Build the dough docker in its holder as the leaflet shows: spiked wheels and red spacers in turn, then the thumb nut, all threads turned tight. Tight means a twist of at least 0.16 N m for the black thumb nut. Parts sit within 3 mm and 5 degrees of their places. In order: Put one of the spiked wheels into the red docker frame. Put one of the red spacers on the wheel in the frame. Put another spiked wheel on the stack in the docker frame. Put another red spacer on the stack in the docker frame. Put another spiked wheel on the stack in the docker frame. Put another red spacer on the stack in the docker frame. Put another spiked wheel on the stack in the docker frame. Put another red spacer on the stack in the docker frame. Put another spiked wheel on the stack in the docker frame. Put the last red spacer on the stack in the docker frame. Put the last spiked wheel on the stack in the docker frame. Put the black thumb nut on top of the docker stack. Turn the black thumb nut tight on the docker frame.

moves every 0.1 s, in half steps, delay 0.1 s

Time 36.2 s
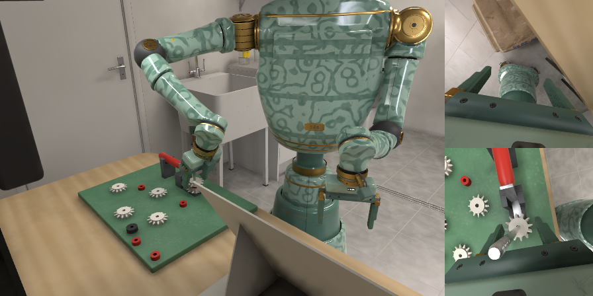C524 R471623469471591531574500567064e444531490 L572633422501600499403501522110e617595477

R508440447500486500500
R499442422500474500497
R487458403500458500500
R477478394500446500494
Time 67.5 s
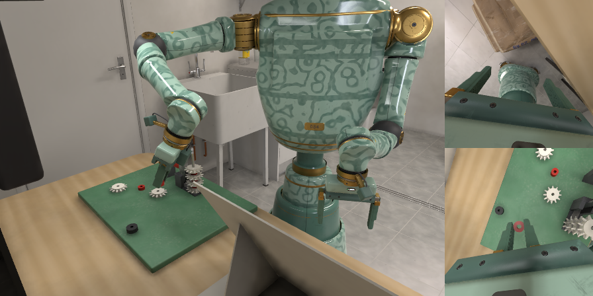C524 R453604436459591512530501595021e445528488 L572633422501600499403501522110e617594477

R541452579502552499500
R545454584502552499500
R547458590502548499500
R546472588502538499500
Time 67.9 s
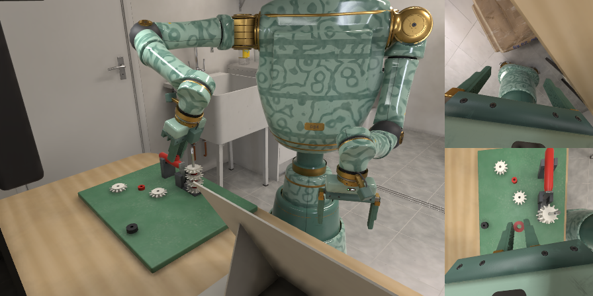C524 R463594453467591525563501578021e442520493 L572633422501600499403501522110e617594477

R544488580504526499500
R533500561504514499500
R522506539
R511504520
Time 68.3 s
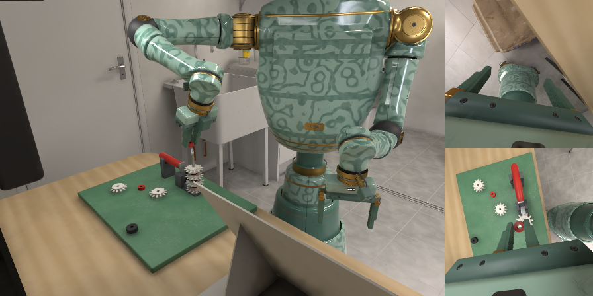C524 R471592468472591531574500567021e440517499 L572633422501600499403501522110e617594477

hold
hold
R500500500
hold
R500504500
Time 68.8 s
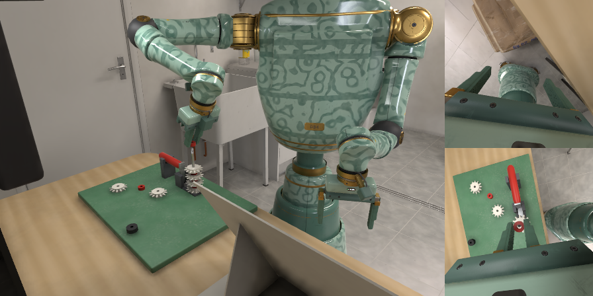C524 R471593469472591532574500567021e440517500 L572633422501600499403501522110e617594477

R500506500
R500510500
R500516500
R500526500
